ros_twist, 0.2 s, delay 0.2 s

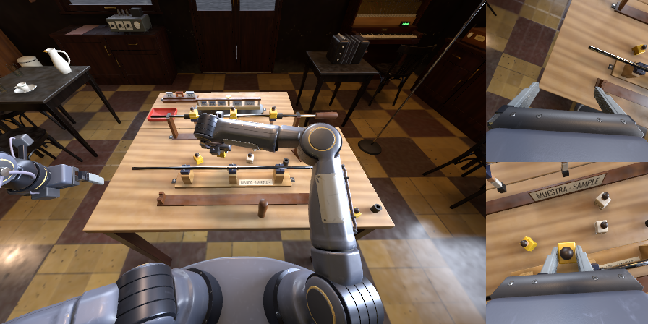R 565 93 141, 46 -7 -89, -14 -99 0, 33. L 326 488 236, 40 12 -91, 29 -96 0, 110. Base. Head 0 50. Camera 49 2 675, 64 0 -77, 0 -100 0

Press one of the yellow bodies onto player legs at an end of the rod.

right_twist: {linear: {x: -0.093, y: 0.211, z: 0.043}, angular: {x: -0.01, y: -0.03, z: 0.22}}
right_gripper: {position: 0.023}
left_twist: {linear: {x: 0.000, y: 0.000, z: 0.000}, angular: {x: 0.00, y: 0.00, z: 0.00}}
left_gripper: {position: 0.110}
cmd_vel: {linear: {x: 0.000, y: 0.000}, angular: {z: 0.00}}
head: {pan: 0.00, tilt: 0.00}
